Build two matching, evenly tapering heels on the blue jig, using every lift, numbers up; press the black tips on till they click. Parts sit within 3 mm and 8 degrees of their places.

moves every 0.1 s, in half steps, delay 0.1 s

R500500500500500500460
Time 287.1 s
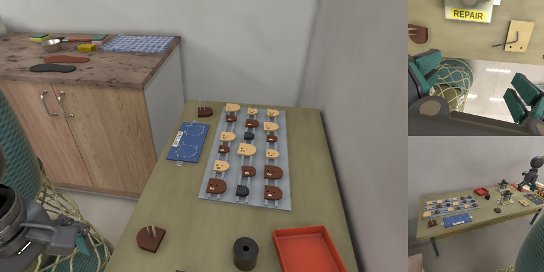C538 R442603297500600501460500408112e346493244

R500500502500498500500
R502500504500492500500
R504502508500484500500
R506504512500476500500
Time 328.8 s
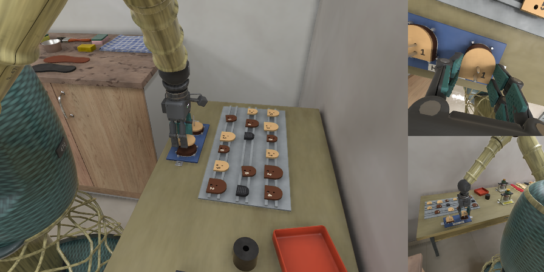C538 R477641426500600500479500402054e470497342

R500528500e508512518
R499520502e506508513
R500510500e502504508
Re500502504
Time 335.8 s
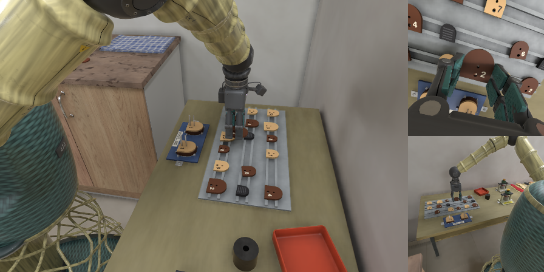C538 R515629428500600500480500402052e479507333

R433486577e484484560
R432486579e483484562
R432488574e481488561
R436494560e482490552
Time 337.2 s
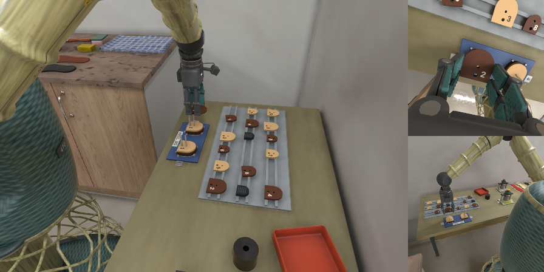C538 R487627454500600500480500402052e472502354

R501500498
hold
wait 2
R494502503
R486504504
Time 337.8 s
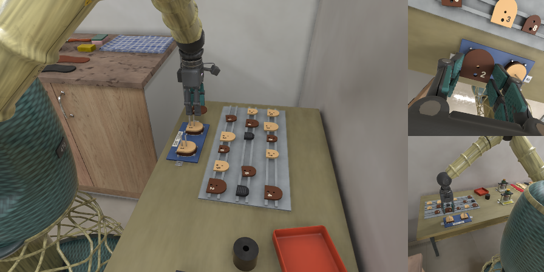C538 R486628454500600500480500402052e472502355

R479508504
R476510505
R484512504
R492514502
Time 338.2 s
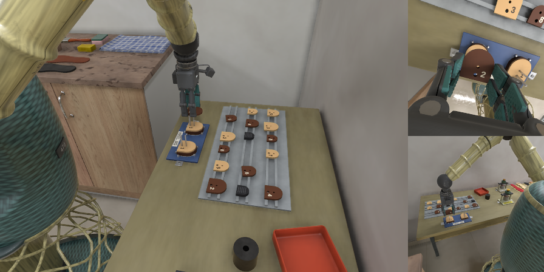C538 R483630455500600500480500402052e470501357

R496514500
R497512501e506506501
R499510502e506508501
R500510500e502504504
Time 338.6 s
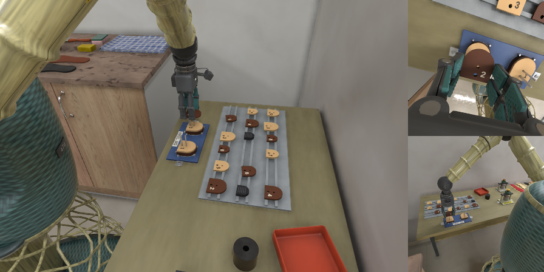C538 R482633455500600500480500402052e471502358

R500510500e502504504
R500510500
hold
R500502500
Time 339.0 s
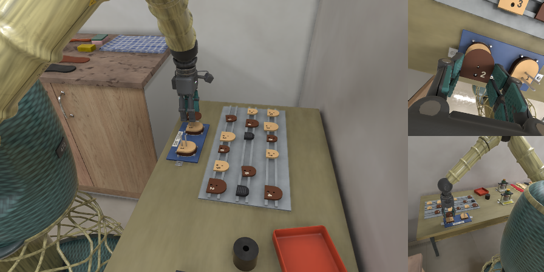C538 R482635455500600500480500402052e472503359

hold
hold
R500510500
R500522500
R500528500
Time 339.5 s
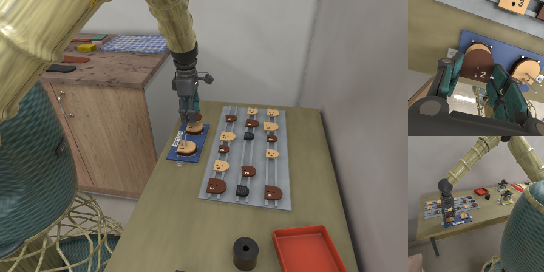C538 R482637455500600500480500402052e472504360

R500526500
R500526500e508512509
R500524500e508514509
R500518500e505508507
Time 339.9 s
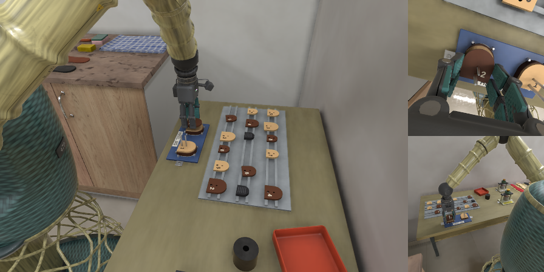C538 R482643455500600500480500402052e474507363

R498510499e501504505
R498504499e501502503
R500502500500498500510
hold
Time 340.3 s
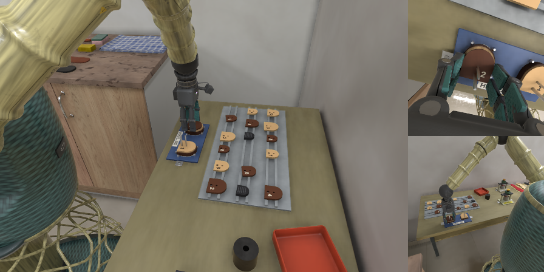C538 R482644455500600500481500402059e474507363

hold
hold
hold
hold
R499488502
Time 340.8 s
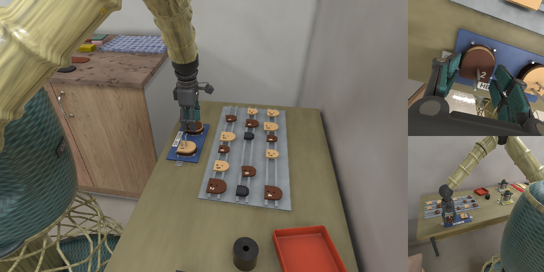C538 R482644455500600500481500402062e474507363

R499470502
R498448499e488476477
R500434493e488472465
R505438480e489472455
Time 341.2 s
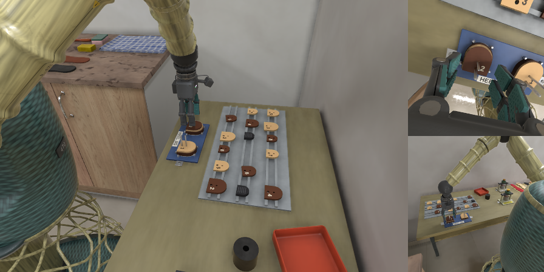C538 R482634454500600500481500402062e472502359

R511454460e491476447
R516478436500502500500e498482435
R521500415e505488427
R525510404e505492422
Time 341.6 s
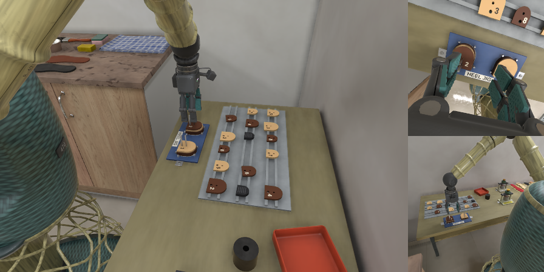C538 R486629438500600500480500402062e471498345

R524512401e504496420
R524512401e503498419
R524512401e499498421
R524514401e496500419
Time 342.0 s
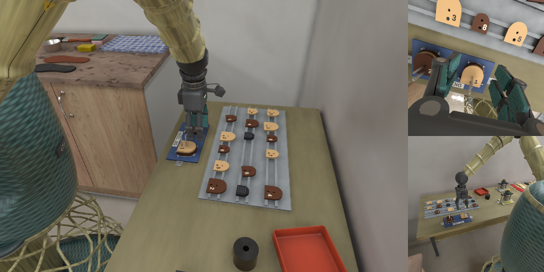C538 R491631419500600500480500402062e472497326

R524514401e496504419
R524514401e493506420
R523516403e492506422
R521522415e496510435
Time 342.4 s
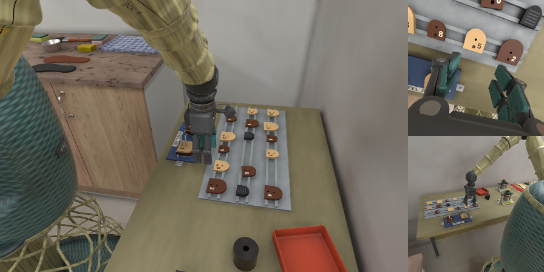C538 R497635397500600501480501402062e470499307

R519526430e500512452
R513526452
R507518472
R502510488
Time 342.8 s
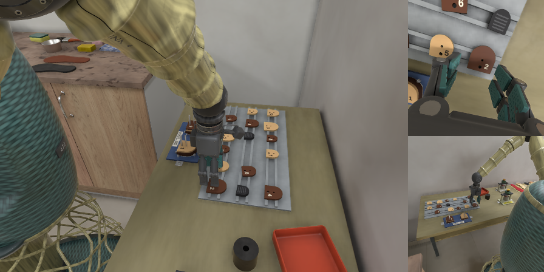C538 R500640385500600500480500402062e470501300

hold
hold
hold
hold
R500508500
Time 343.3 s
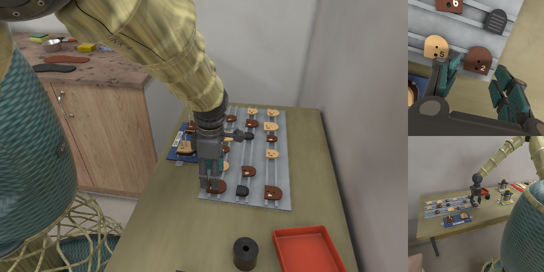C538 R500640385500600500480500402062e470501300

R499518497
R499526497
R499526497
R501522498e511514504
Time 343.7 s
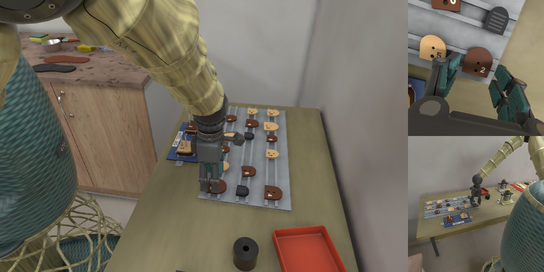C538 R500645384500600500480500402062e472503302

R500516500
R500510500
R500502500500500500485
hold
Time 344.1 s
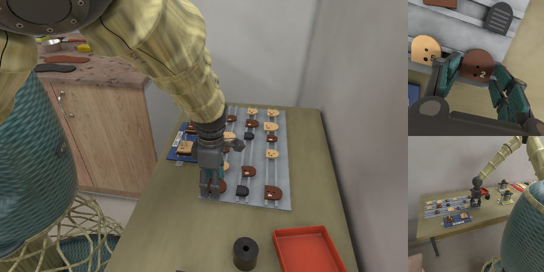C538 R500648384500600500480500402062e474504302

R502500501
hold
hold
R500500500500500500494
hold
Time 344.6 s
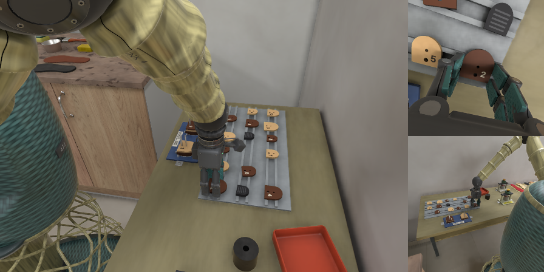C538 R500648384500600500480500402052e474504302

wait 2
R500486500
R499470502
R497446505e477480480
R494432515e474476481
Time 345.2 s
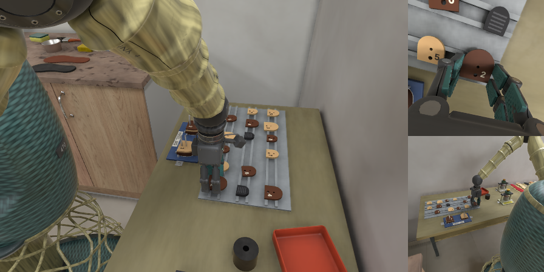C538 R500641385500600500480500402052e471502300

R488436541e480476507
R480450567e491478541
R473466588e499482566
R470476600e505486579
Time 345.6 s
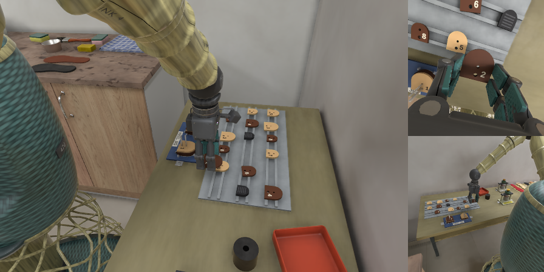C538 R496630398500600499480499402052e468496307

R468482604e507490585
R468484599e504492581
R462490587e500494572
R457498567e496494560
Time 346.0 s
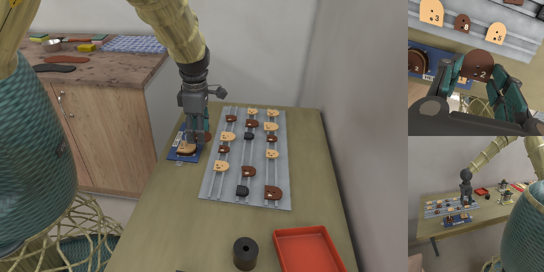C538 R488626419500600499480499402052e468494326

R462504543e495494541
R470506520e495496520
R485506505
R496502500
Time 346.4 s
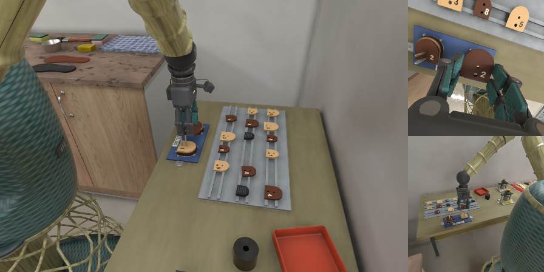C538 R482627425500600500480500402052e467493332

hold
hold
R495502501500502500500
R486506504
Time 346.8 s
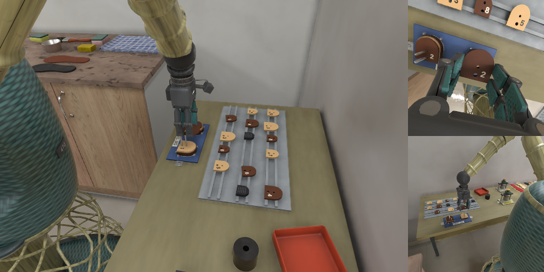C538 R481628425500600500479500402052e467493332

R481508505
R478510506
R484512504
R489514503
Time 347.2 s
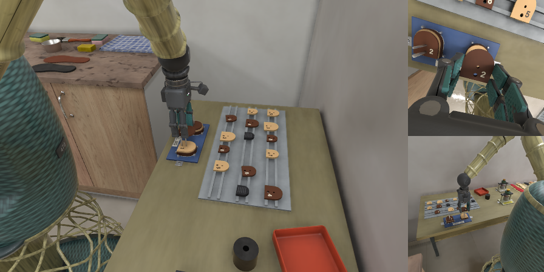C538 R477630426500600500479500402052e466492336

R495512501
R499512502
R500510500e508506502
R500510500e508506502
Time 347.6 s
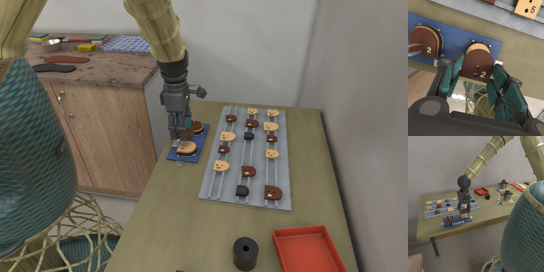C538 R476633427500600500479500402052e467493337

R500510500e504504505
R500510500e503504506
R500506500e501502503
Re499500502
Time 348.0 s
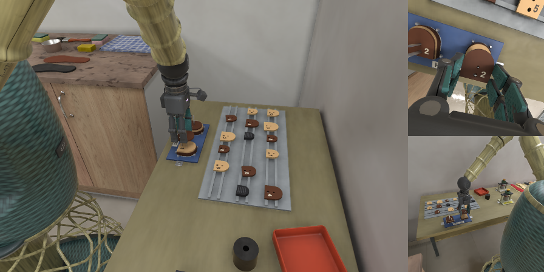C538 R477635426500600500479500402052e468494338

hold
hold
R499512502
R499524502
R500526500
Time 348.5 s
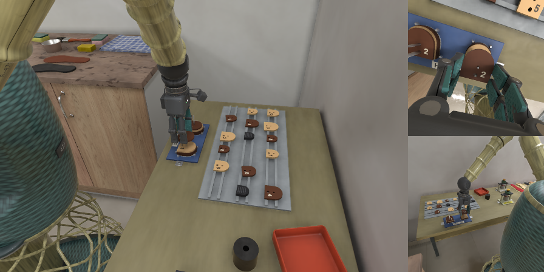C538 R476637427500600500479500402052e468495340

R500526500e509512512
R500526500e511512513
R500526500e507510516
R500518500e505506512
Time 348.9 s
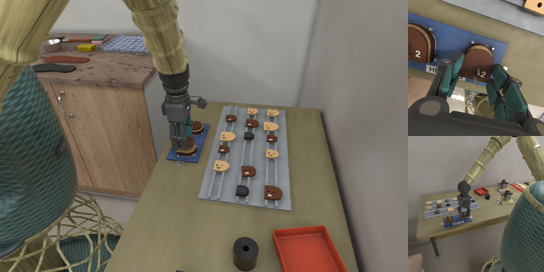C538 R477642426500600500479500402052e470497344

R500510500e501504505
R500504500e501502503
R500502500500500500510e502502501
hold
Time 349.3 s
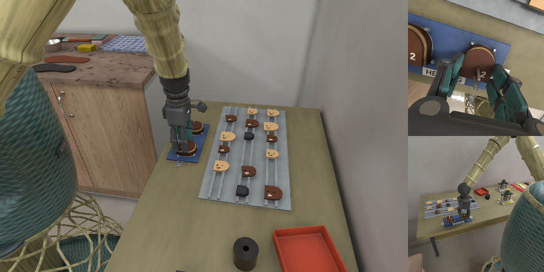C538 R477644426500600500479500402052e470497344

hold
hold
hold
hold
R499486502
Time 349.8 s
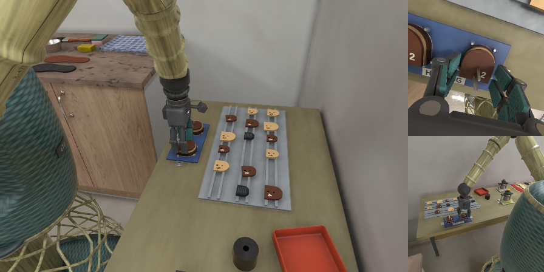C538 R477645426500600500479500402062e471498344

R499468502
R500444500e485480466
R506428501e485480454
R526438508e495492465
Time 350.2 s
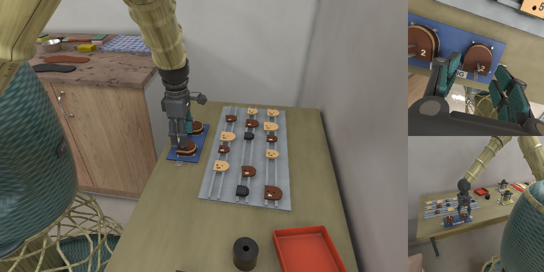C538 R478631427500600500479500402062e467494338

R548458516e509508480
R576484528e526528499
R594504533500498500500e539542513
R602512535e544548520
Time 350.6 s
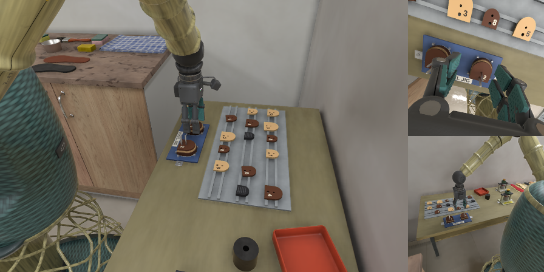C538 R495629433500600500480500402062e472499336

R602512535e542550524
R604512536e540554527
R604514536499498497500e536554530
R604512536e536556534
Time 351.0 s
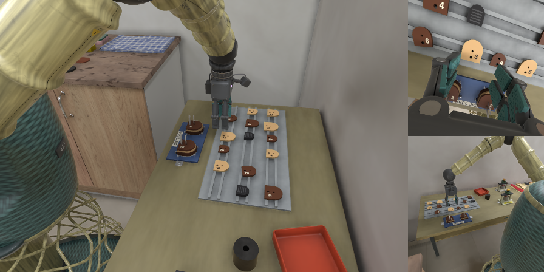C538 R515631440500600500481500402062e482511342

R604512536501498498500
R603514538
R601516537e529564542
R591522534e527566541
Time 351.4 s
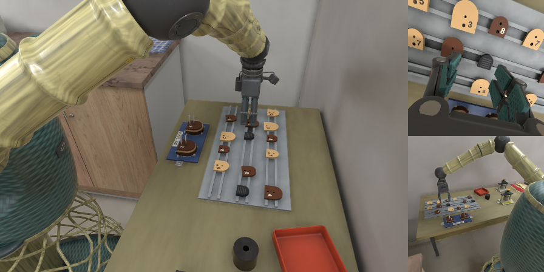C538 R538634448499600500482500402062e489524350

R581528528e523562541
R555526520501498498500
R532520513
R512512507
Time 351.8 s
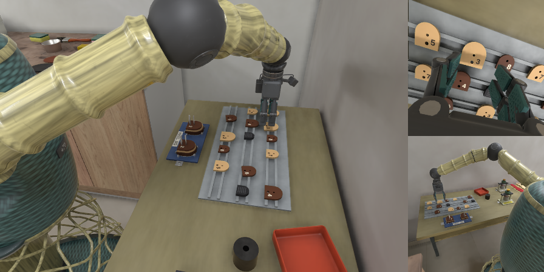C538 R551640453499600500482500402062e493536357

R503504502
hold
hold
R500510504
R500520507
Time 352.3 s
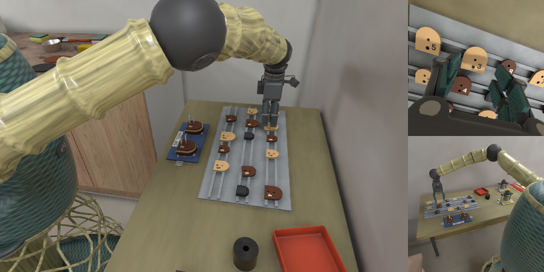C538 R551641453500600500482500402062e493536358

R500526507
R501528503
R500524500
R500516500
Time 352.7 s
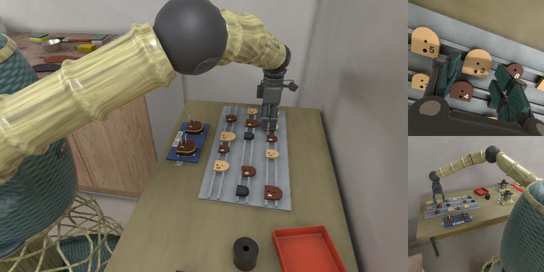C538 R552647454500600500482500402062e494539360

R499508502
R499504502498500499483
Re504506498
R502500501
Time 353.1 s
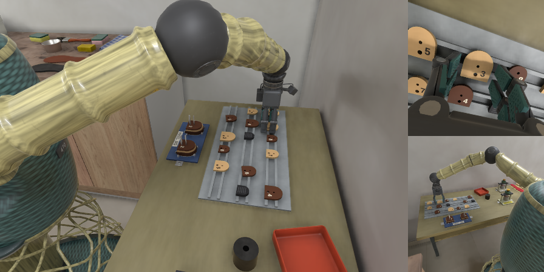C538 R552648454500600499482500402059e494540360

hold
hold
hold
R500500500500500500494
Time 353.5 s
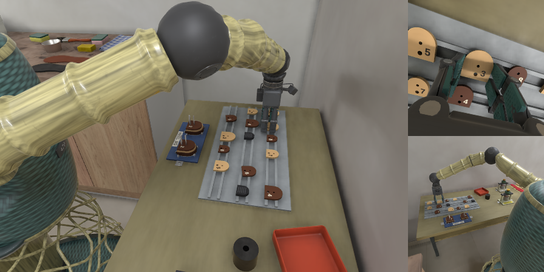C538 R552648454500600500482500402049e494541360

hold
hold
R500488500
R498474499
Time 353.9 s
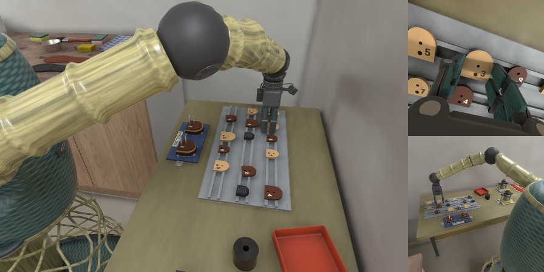C538 R552647454500600500482500402049e494540360

R491452500
R479440500
R454444499
R429456499e479446476
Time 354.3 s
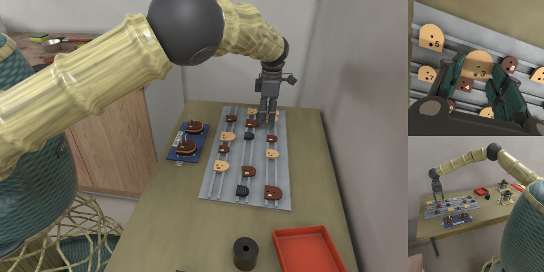C538 R547636454501600500482500402049e491531357

R413470499500502500500e477446475
R407480497e474446481
R403484500e473448487
R402484499501502503500e471450490
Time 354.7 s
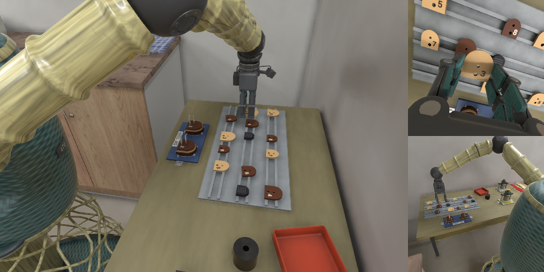C538 R527631454501600500482500402049e485518353

R400484498e468450491
R400482498e469454494
R402482499499502502500e469456498
R405486501e467460502
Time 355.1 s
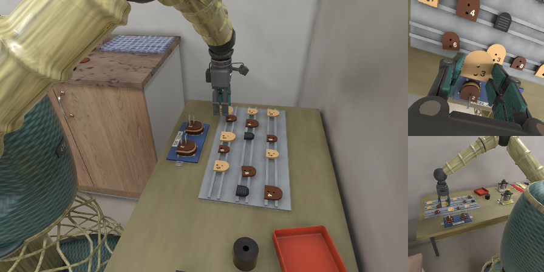C538 R505627453501600500480500402049e477507352

R416494502e473468507
R428502505e480478511
R450506506e487488511
R469508505e492496509
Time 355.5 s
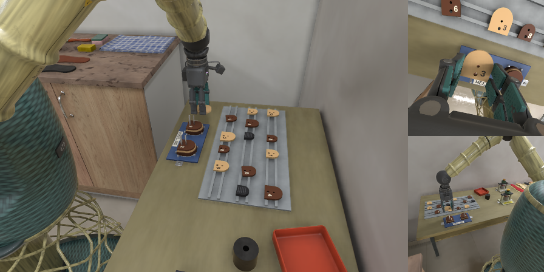C538 R489627453500600500480500402049e472501354

R486504504e497500505
R496502500
hold
R500500500
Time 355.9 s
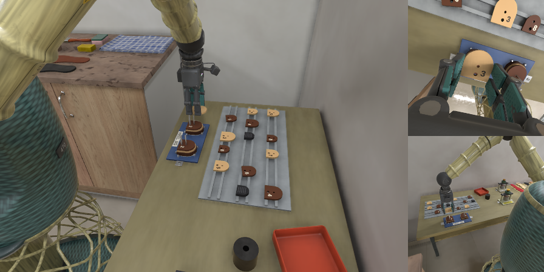C538 R487627454500600500480500402049e471501355

R499500502
R492502502
R486504504
R479508504
R476510505
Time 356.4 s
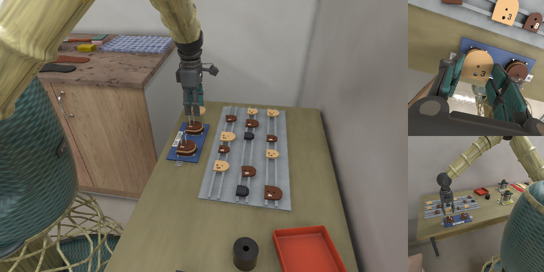C538 R484628454500600500480499402049e470501357

R484512504
R490512501e503506506
R496512500e507508504
R500512500e504506505
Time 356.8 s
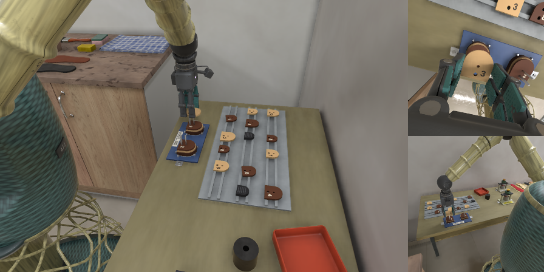C538 R482631455500600500480500402049e470501358

R499512502e503504506
R499510502e501504505
R500510500e502504504
R501510498e502504504
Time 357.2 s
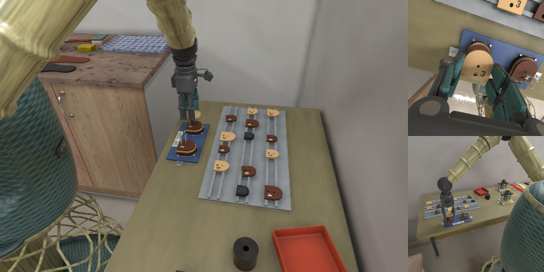C538 R482633455500600500480500402049e471502359

R500508500e502502504
Re502502501
hold
hold
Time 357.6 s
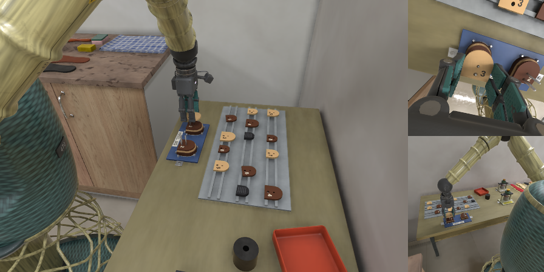C538 R482635455500600500480500402049e471503360

R500514500
R500528500
R500534500
R500530500
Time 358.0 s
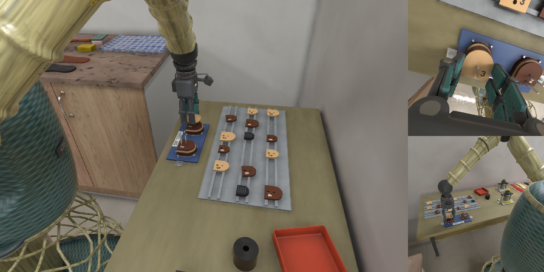C538 R482639455500600500480500402049e472504362

R500522500
R500512500e505508503
Re504506500
R500502500500500500510
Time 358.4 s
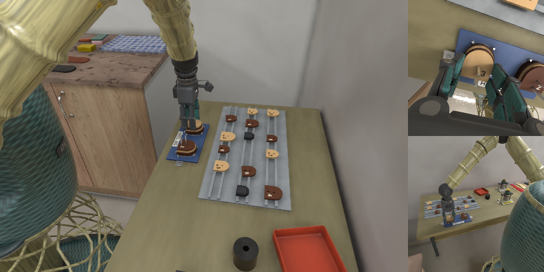C538 R482643455500600500480499402049e473506363

hold
hold
hold
hold
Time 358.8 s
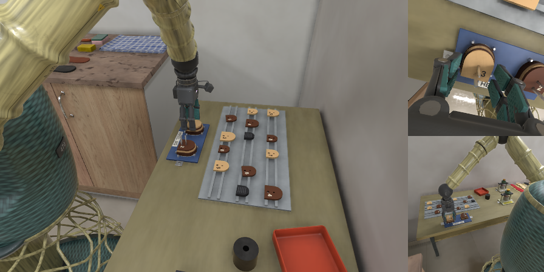C538 R482643455500600499480499402059e473506364

hold
R500488500
R500474500
R500454500e491482479
R504440498e490478469
